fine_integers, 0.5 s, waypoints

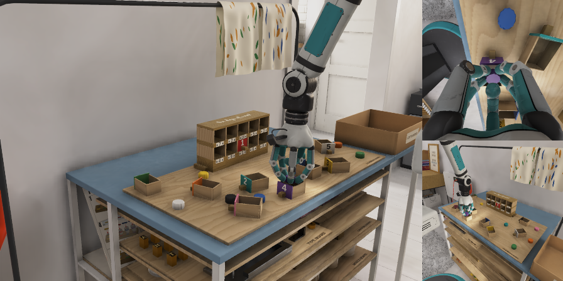R 470 36 62, 0 5 -100, 37 -93 -5, 25, tips 0 -19 145, 20 -6 146, 13 16 148, 13 -17 93, -19 -6 147. Base. Camera 83 1043 487, 51 -80 -30, -84 -54 1
46981,3596,6166,-30370,-5835,-217,2481,0,-1928,14490,1980,-642,14595,1316,1645,14808,1260,-1664,9285,-1864,-557,14717,0,0,0

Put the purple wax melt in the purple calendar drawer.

46986,3601,6166,-30370,-5831,-215,4357,0,-3471,14486,3327,-1091,14537,2133,2792,14636,1257,-1653,9286,-3116,-990,14542,-29,-12,-1
